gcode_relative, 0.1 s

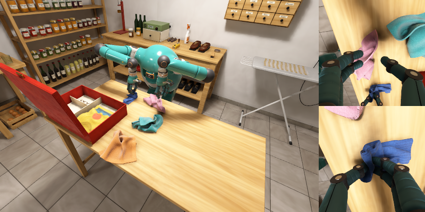R 416 5 45, 8 -1 -100, 99 -8 8, 2, tips 0 -13 146, 12 7 147, -12 7 147. L 443 273 139, -1 -1 -100, 99 -17 -1, 35, tips 0 27 145, 12 -25 147, -12 -26 147. Base. Camera 1174 658 714, -68 -37 -63, -51 86 5

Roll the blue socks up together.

T1 G91 G1 X1.3 Y0.7 Z0.5 A-0.2 B0.8 C0.3 S0.0
T2 G91 G1 X0.0 Y0.0 Z0.0 A0.0 B0.0 C0.0 S34.6
